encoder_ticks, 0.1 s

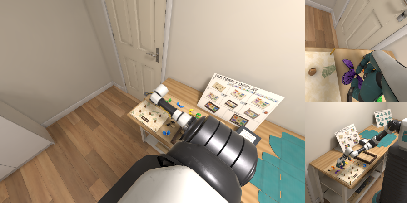R joints 4 36 85 14 -59 36, 455 -513 66, 0 0 -100, 83 -55 0, 5, tips 18 33 106, 18 62 108, 6 44 64, -10 42 58, -22 42 52. Torso joints 439. Base. Head -46 49. Camera 46 -63 739, 46 -47 -75, -72 -70 0
2099,2452,3014,2213,1377,2462,5,18,33,106,18,62,108,6,44,64,-10,42,58,-22,42,52,439,0,0,2048,1527,2601

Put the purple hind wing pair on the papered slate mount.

2138,2370,3030,2074,1274,2577,0,19,37,104,19,59,106,6,44,65,-11,41,57,-22,42,52,439,0,0,2048,1527,2601
